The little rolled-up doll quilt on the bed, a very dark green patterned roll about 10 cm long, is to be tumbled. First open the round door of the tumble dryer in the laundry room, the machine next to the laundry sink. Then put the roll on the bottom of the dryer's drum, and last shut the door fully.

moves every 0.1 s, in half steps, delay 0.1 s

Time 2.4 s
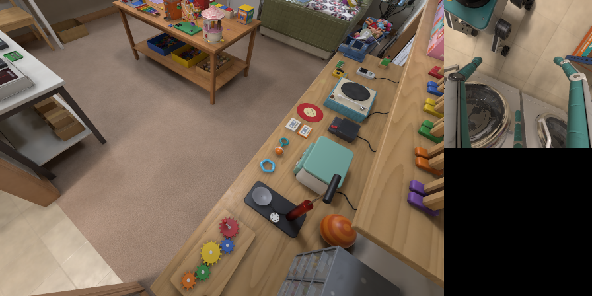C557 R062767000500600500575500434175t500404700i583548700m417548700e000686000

hold
R486498507499500502500t500506500i495497500m505497500
R465492515t500512500i490494500m510494500
R434486526496502505500t500512500i490494500m510494500
R405480537495504507500t500511500i491495500m509495500
R387476544494504508500t500511500i490495500m510495500e393486521
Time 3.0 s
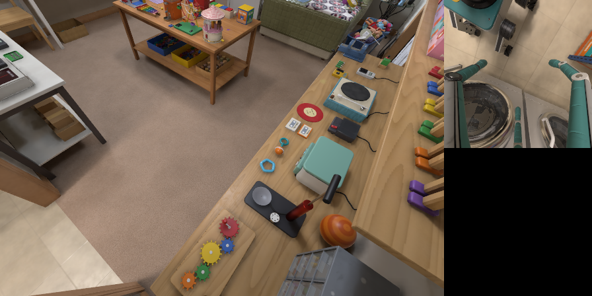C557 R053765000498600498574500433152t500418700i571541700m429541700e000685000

R378474549494504508500t500511500i490495500m509495500e387484529
R376474548494504508500t500511500i491495500m509495500e387480534
R376472548494504508500t500511500i491494500m509494500e390472537
R389476543496504509500t500511500i491494500m509494500e404474534
R412480536497504507500t500511500i490494500m510494500
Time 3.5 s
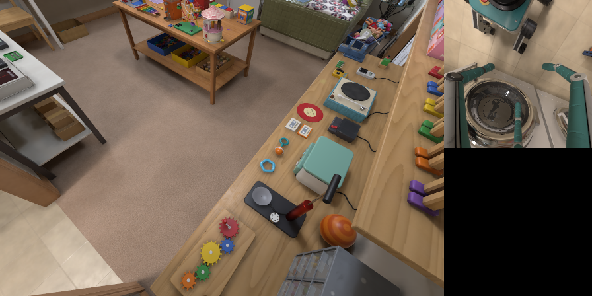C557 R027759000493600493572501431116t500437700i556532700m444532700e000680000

R444488523t500511500i490494500m510495500
Rt500511500i490494500m510495500
R491500505501500503500t500511500i490494500m510494500
R500500500t500512500i490494500m510494500
Rt500512500i490494500m510494500
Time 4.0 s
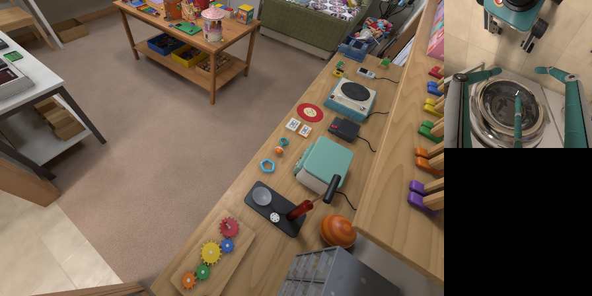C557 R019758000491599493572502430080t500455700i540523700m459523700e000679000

Rt500512500i489494500m510494500
Rt500505500i490495500m510494500
Rt500506500i495498500m505497500
R504502500t500501500m501500500
Rt500509498i492495498m508496498
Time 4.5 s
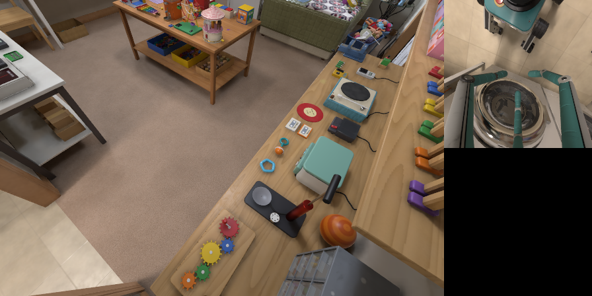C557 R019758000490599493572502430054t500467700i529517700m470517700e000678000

Rt500501500i499499500m501499500
Rt500506498i493496498m508495498
Rt500497501i503502501m498501501
hold
Ri504502501
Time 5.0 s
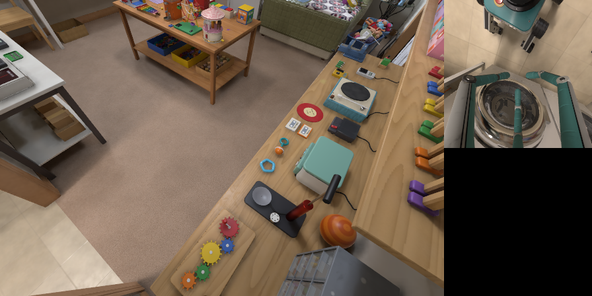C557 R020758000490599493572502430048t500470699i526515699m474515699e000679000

B499501501
B496504506
B489510514
B480517525
B472525535
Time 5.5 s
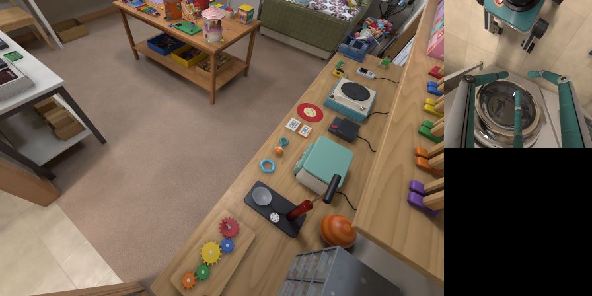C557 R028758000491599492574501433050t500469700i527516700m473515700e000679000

B465530543
B460535550
B454538557
B450541562
B447542565
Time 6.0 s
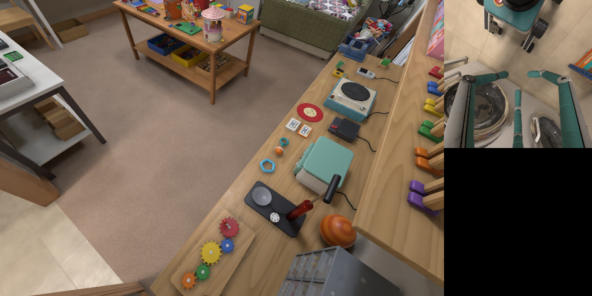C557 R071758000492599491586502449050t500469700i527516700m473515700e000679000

B447543567
B446543567
B448543565
B450541561
B455538557
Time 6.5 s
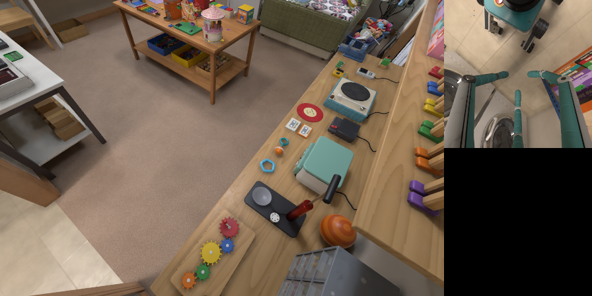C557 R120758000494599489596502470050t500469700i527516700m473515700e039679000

B460533551
B466528543
B472523534
B480517525
B489511515
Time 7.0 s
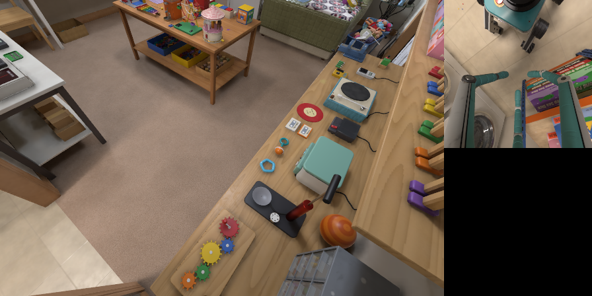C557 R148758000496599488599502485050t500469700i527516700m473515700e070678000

hold
hold
hold
hold
hold
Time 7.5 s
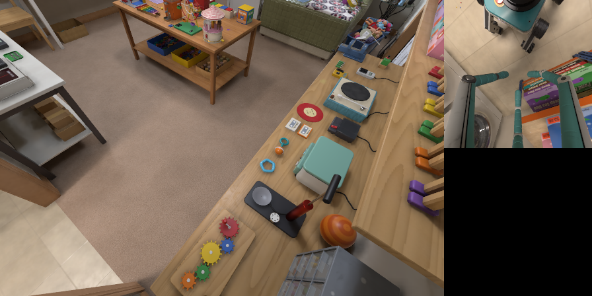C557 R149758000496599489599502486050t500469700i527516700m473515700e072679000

hold
hold
R502502505503506499500
R504506511506512496500
R508510517512522492500e480512506
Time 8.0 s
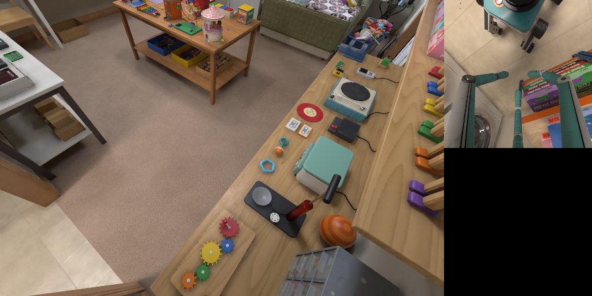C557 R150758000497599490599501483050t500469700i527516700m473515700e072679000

R513514525518530488500e473516508
R517516531524540484500e467522512
R521516537530552482500e458530516
R524516539534562482500e451534522
R528514541539572480500e444538528
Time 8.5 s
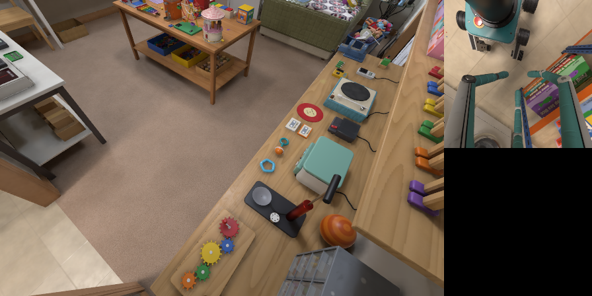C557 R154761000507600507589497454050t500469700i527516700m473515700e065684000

R533512540546582481500e437542534
R539508537552590481500e430546539
R542504529560600483500e425548546
R542498518566608485500e420548552
R540496504573616488500e416548562
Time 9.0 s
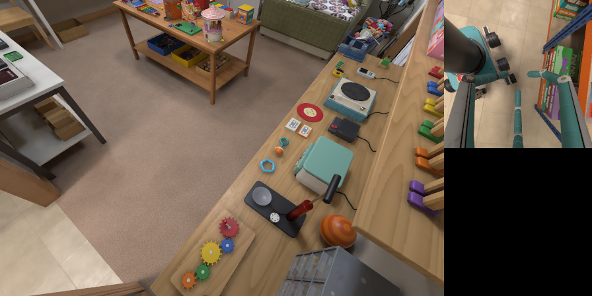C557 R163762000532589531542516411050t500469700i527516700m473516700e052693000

R537494486578622491500e413548569
R530494465586628494500e410544576
R520498443592632494500e409540583
R504504421596636496500e406534590
R483514399600638496500e406530594
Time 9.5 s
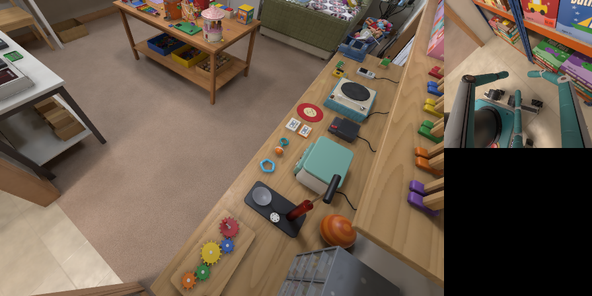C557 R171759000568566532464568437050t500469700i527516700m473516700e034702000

R456526380603640495500e406524601
R428542366605642494500e407516603
R396556358604642491500e410506607
R362570357601642488500e414498607
R327582361597642483500e416490607
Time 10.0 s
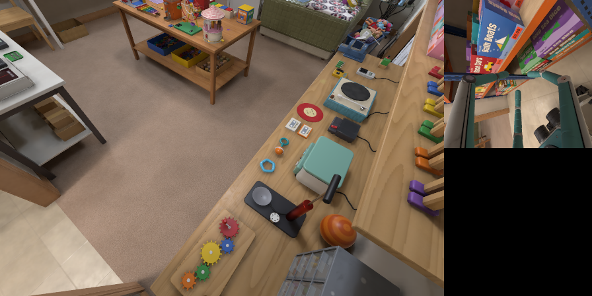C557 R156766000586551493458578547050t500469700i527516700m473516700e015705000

R295592371589642480500e419482604
R264594386581642479500e425474602
R238594405571640477500e429468598
R220592428562638477500e436462592
R205582450550634476500e441458585
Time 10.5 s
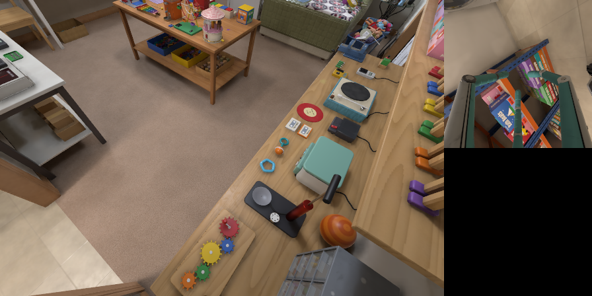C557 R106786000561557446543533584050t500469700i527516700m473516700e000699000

R199568473539630476500e447452577
R201552494527622479500e450450570
R209536510517614481500e456448561
R223522525509606484500e462450553
R240506535501596487500e467450547
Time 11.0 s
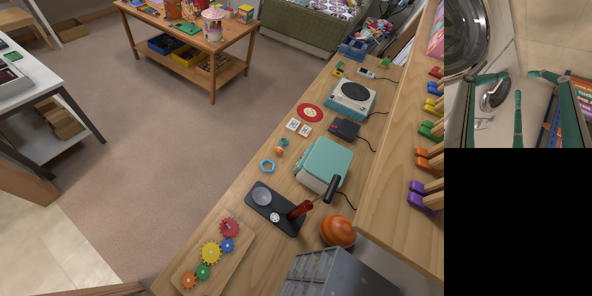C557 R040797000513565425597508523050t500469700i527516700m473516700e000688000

R262494544497586492500e470452539
R286484546492576494500e475456533
R312478546490568498500e480462526
R339474543487558499500e484468521
R368472538487546499500e486472516
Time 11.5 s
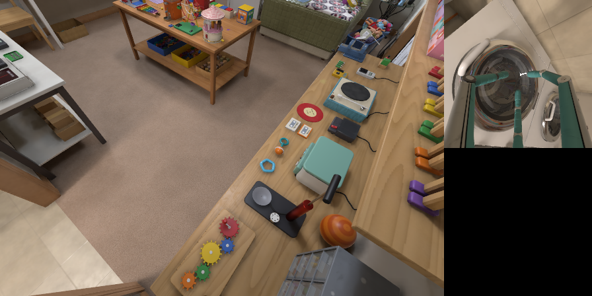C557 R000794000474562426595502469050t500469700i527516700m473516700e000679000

R396474533489536500500
R426480524491526500500
R453486517495518502500
hold
hold
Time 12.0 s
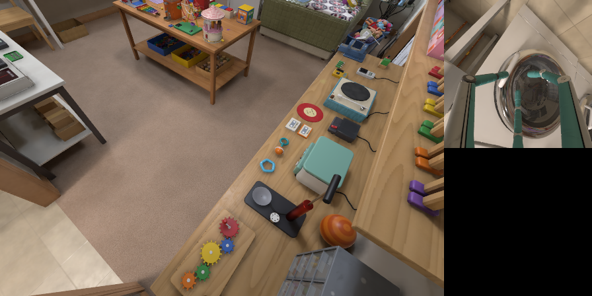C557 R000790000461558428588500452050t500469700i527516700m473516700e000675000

hold
hold
R494506493
R488514484
R478526471
R473534462
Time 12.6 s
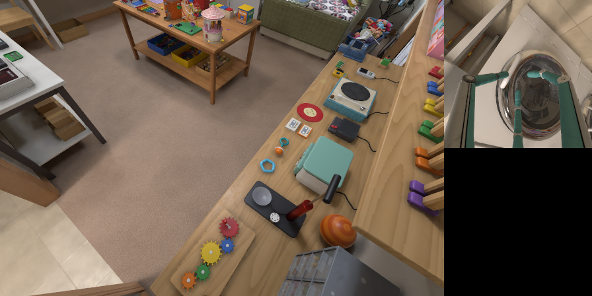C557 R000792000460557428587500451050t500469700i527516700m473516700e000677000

R467536455
R467538455
R465538454
R465540454
R465540454
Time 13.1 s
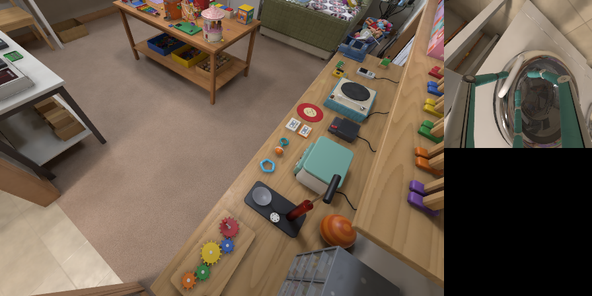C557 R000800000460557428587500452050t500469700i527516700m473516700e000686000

R466540457
R472532464
R479524473
hold
R496504494
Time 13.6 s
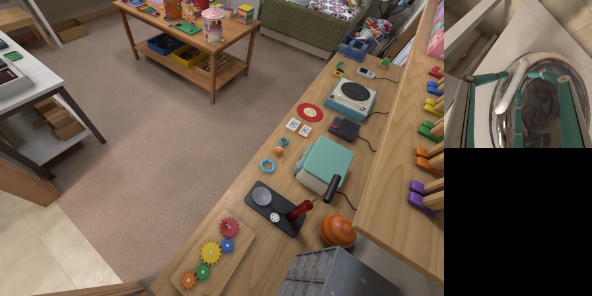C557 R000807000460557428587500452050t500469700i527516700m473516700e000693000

hold
Rt500503500i497499500m503498500
Rt500505500i496497500m505497500
Rt500506500i496497500
Rt500506500i496497500m505497500
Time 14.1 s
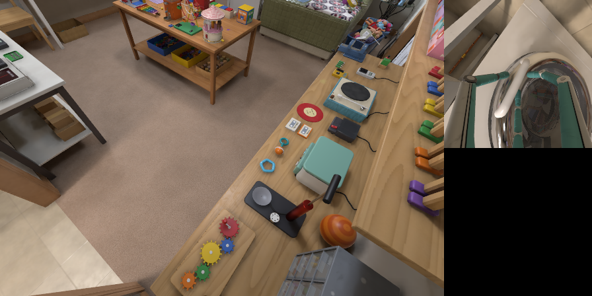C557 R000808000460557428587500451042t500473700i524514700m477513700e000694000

Rt500506500i495498500m505497500
Rt500506500i495498500m505497500
Rt500505500i496498500m505497500
Rt500505500i496497500m505497500
Rt500505500i496497500m505497500
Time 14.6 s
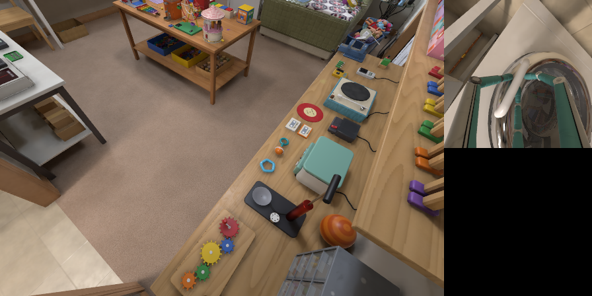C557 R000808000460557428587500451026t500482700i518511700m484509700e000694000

Rt500505500i496497500m505497500
Rt500505500i495497500m505497500
Rt500505500i495496500m505497500
Rt500502500i495496500m505497500
Rt500500499i495495500m505497500
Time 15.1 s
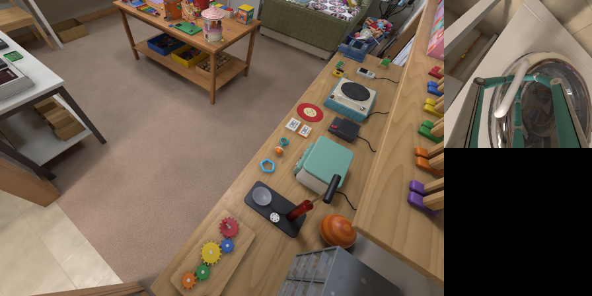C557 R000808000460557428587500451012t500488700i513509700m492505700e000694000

Ri494495499m505497500
Ri494494499
Ri494494499
Rt500499500i494494499
Rt500506498i490492495m509495496
R501498503t500521492i474482485m526485486
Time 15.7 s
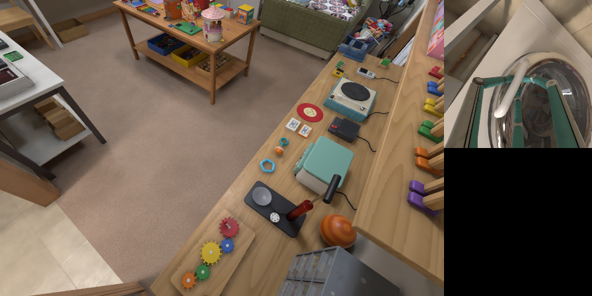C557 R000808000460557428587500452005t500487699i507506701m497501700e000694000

Rt500533484i459474472m540478473
Rt500535482i459471470m542478470
hold
R513500510t500494502i505494502m496504502
R522506525t500502500i506488500m502497499
